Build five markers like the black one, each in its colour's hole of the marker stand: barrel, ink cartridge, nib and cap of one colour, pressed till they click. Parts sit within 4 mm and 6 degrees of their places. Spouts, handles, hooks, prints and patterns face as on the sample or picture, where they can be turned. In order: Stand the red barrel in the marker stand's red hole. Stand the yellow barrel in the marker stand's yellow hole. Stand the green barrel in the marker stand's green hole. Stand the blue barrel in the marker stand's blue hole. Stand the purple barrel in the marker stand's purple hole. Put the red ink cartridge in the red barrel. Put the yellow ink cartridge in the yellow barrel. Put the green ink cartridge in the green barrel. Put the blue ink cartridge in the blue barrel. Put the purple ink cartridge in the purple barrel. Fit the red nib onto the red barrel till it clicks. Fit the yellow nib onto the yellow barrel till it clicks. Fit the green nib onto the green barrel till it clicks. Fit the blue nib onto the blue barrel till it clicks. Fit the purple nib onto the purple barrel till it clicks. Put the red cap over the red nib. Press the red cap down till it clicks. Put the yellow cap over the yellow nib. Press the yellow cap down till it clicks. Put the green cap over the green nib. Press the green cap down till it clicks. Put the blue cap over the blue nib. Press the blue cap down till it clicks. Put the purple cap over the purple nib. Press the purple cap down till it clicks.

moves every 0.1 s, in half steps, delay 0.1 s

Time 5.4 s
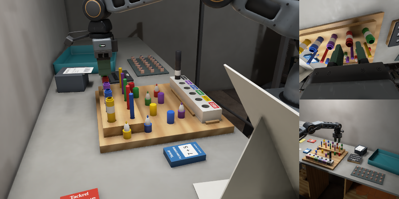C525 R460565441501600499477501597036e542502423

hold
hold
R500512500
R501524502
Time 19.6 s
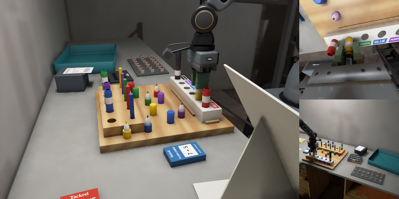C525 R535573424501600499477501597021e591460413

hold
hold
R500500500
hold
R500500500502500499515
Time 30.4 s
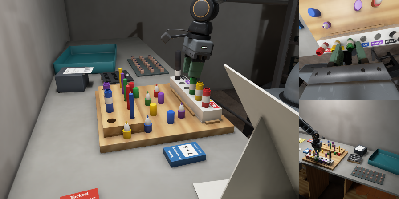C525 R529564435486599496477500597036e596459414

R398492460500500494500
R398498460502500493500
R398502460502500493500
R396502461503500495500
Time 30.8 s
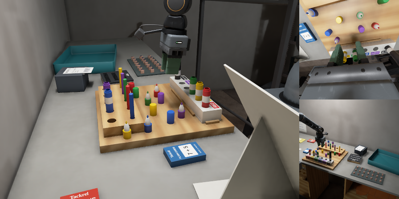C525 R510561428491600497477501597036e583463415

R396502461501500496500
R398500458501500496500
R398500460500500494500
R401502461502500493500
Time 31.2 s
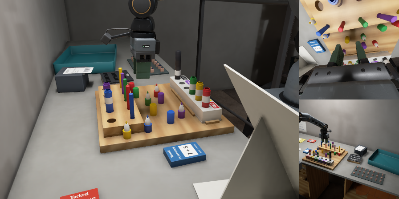C525 R488561420495600498477500597036e566472413

R411506466503500495500
R425512470501500496500
R452518482
R477522493500500500500
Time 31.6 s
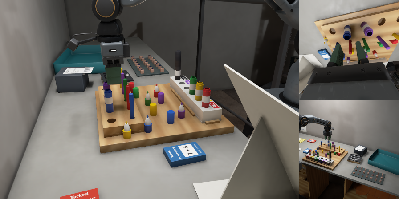C525 R470562413500600500477500597036e551486410

R493514498
hold
R500500500500500500500
hold
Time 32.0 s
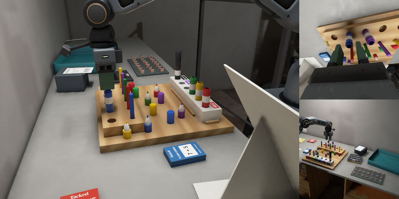C525 R467566412500600500477500597036e548490410

hold
R501512502
R503524501
R502536499
R500536500
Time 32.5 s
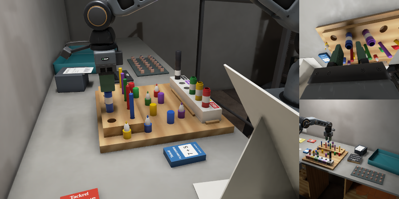C525 R467568412501600500477500597036e547490410

R500530500
R500520500
R500510500
R500504500
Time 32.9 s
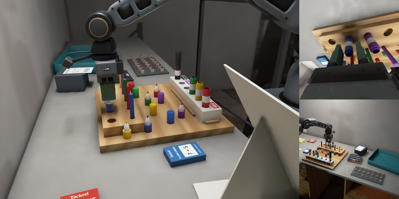C525 R467574412501600500477500597036e546493410

hold
hold
R500500500500500500464
hold
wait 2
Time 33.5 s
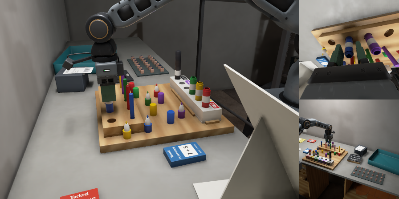C525 R467575412501600500477500597031e546493410

hold
hold
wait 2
R500480500
R500456500
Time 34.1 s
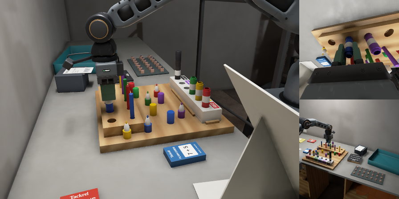C525 R467574412501600500477500597021e546492410

R500426500
R505408503
R521398514
R542404526
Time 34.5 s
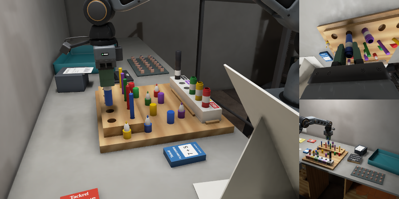C525 R468558412500600500477500597021e551485410

R566430541
R584456550
R595484557
R597502558
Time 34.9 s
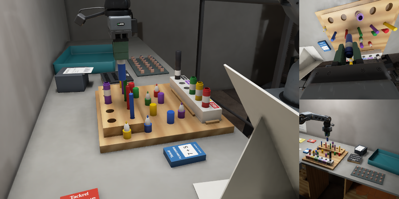C525 R480546419500600500477500597021e562475413

R597516558
R597524558
R595530559
R593532558
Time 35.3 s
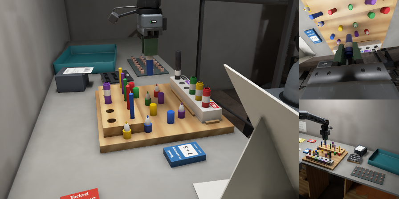C525 R500548431500600499477501597021e577465416

R595532557
R592534556
R582534549
R568534541
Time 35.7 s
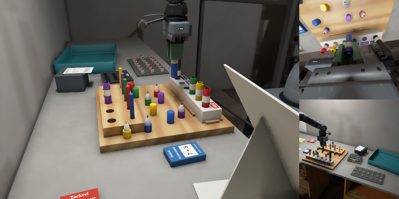C525 R522556444500600499477501597021e590461418

R542532526
R519528513
R505518503
hold
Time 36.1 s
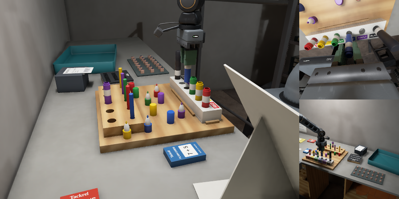C525 R530561448500600499477501597021e591460419

R500500500
hold
hold
hold
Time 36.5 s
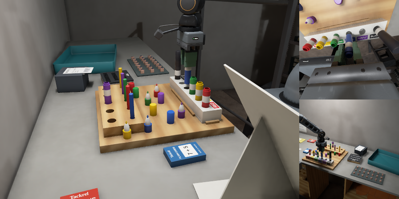C525 R530562448500600500477501597021e590461419

R500512500
R500524500
R500532500
R500530500
R500534500
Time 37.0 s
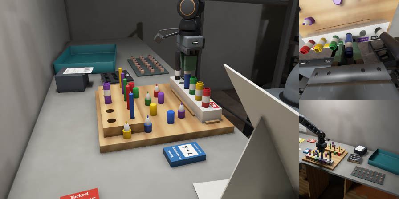C525 R530566448501600500477501597021e588461420

R500538500
R500532500
R500522500
R500510500
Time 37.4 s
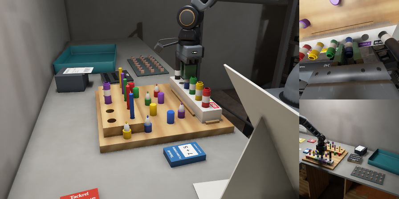C525 R530574448500600500477501597021e583463422

hold
hold
R500500500500500500515
hold
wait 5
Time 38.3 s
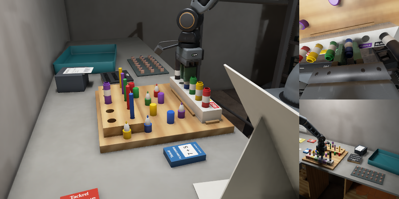C525 R530575448500600500477501597021e583464423

hold
hold
hold
hold
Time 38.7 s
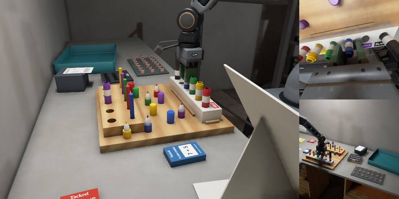C525 R530575448500600500477501597036e583464423

hold
R500482500
R497464499
R483452493
R464454487
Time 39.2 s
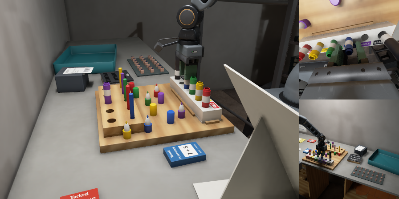C525 R529570448500600500477500597036e586462421

R436466477
R412482470
R398494465
R395496463
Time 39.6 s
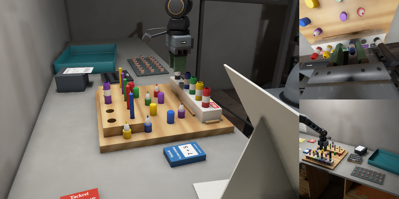C525 R517564444501600500477500597036e581464420

R395494463
R395494463
R393496464
R396496465
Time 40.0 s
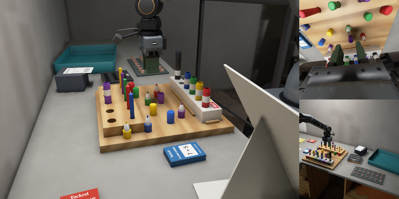C525 R496563437501600500477500597036e567471419

R396496465
R398496465
R407500468
R423506473
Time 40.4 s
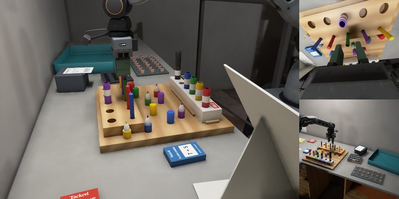C525 R471562429501600500477500597036e549488417

R453516484
R477522493
hold
R498504501
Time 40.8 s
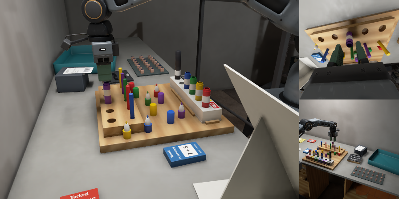C525 R463565426501600500477500597036e544495416

hold
hold
R501512502
R501524502
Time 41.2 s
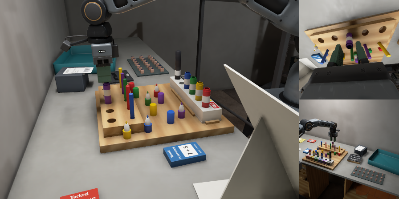C525 R462566426501600500477500597036e544496416

R500536500
R500536500
R500530500
R500520500
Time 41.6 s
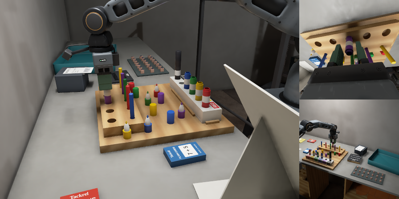C525 R463572426501600500477500597036e543497417

R500512500
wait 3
R500500500500500500464
hold
hold
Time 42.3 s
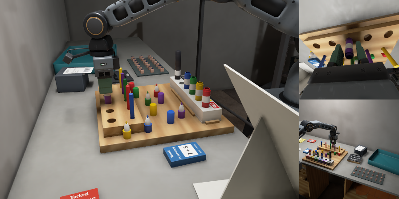C525 R463575426501600500477500597036e543498417

hold
hold
hold
hold
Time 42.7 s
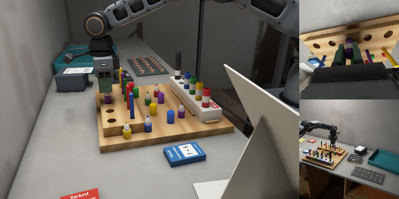C525 R463575426501600500477500597021e543498417

hold
R500480500
R502458499
R502426499
R505408503500496500500
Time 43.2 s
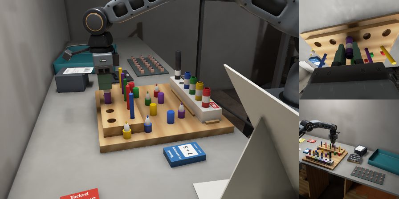C525 R463571426500600500477500597021e543497417

R521398512500488500500
R544406523500480500500
R567428537500472500500
R585456546499466498500
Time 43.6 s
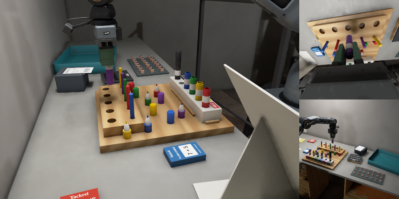C525 R469549429500600500467500594021e554483418

R595482553499462498500
R598500554500460500500
R600514553502460499500
R598524554501460497500
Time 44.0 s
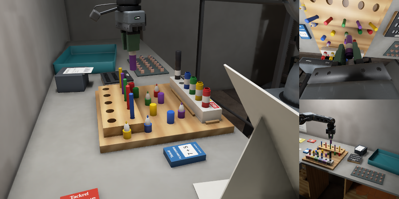C525 R486546438500600499446501584021e565473420

R595530553501462497500
R595532553500462500500
R597532552500462500500
R595534551500462500500
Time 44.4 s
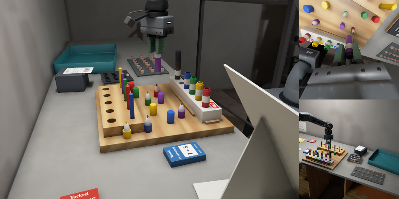C525 R506551449500600499425501566021e578466422

R582536544501462497500
R567534537501466497500
R542532524502474499500
R520528510500484500500
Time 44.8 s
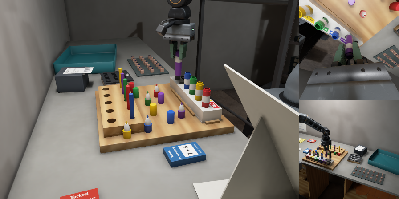C525 R525559459501600499409501542021e586463424

R505518503
hold
hold
hold
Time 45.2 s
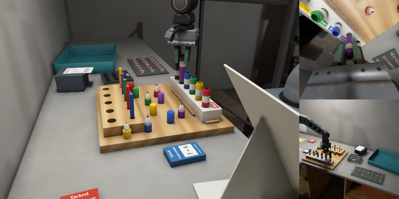C525 R526562459500600499407501537021e585463424

R500512500
R500524500
R500530500
R500530500
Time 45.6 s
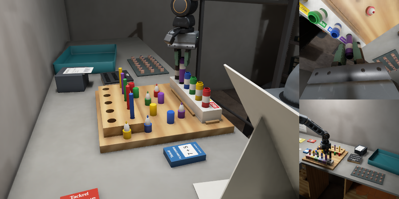C525 R526566459501600499407501537021e584464425

R500534500
R500538500
R500532500
R500520500
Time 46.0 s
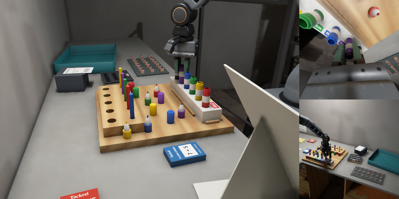C525 R526573459501600499407501537021e581466427

R500510500
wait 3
R500500500500500500515
hold
hold
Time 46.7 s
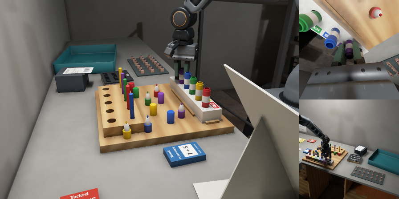C525 R526575459500600499407501537021e579466428

hold
hold
hold
hold
